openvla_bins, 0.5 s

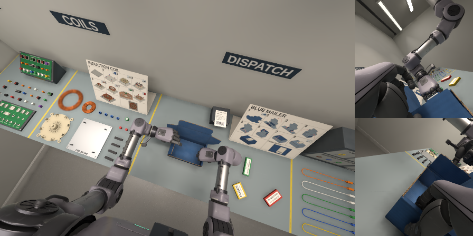R 152 259 852, -9 36 93, -98 -21 -1, 3, tips 15 33 124, 21 52 125, 5 51 124, -11 49 121, -29 52 109. L 1 144 773, 67 44 60, -69 7 72, 29, tips 15 -16 108, 24 -76 110, 5 -44 74, -11 -40 66, -27 -38 59. Base. Camera 1788, 0 -36 -93

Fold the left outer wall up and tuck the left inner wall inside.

128 128 128 128 128 128 0 128 128 128 128 128 128 128 128 128 128 128 128 128 128 128 132 129 128 128 128 128 76 128 128 129 127 127 128 128 128 128 128 128 128 128 128 128 128 128 128
